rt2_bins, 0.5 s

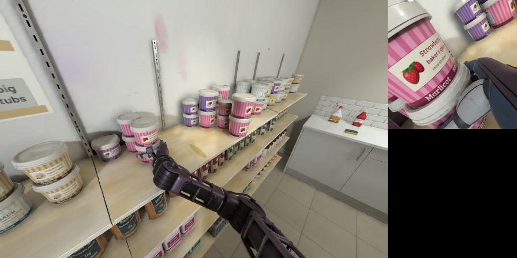R 604 79 1366, 62 75 -22, 77 -64 0, 81, tips 13 -15 100, 18 93 102, 3 93 103, -11 93 100, -24 92 83. Base. Head -11 28. Camera 141 -19 1687, 87 -17 -47, -19 -98 0

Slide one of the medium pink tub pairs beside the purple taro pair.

0 128 128 128 128 128 128 0 128 132 130 128 131 126 128 122 129 128 122 129 128 125 130 128 128 128 128 128
